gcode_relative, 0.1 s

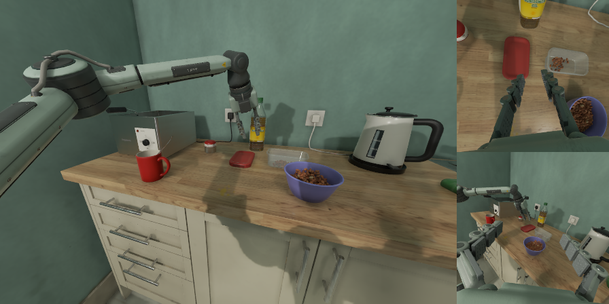R 362 -223 1235, 76 64 -7, 64 -76 -6, 116. L 719 117 1066, 50 -12 -85, 23 -94 27, 38. Head 17 20. Camera 157 28 1187, 90 28 -34, 30 -95 0

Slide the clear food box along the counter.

T2 G91 G1 X6.5 Y-11.7 Z-5.7 A2.2 B-1.3 C-3.4 S38.1
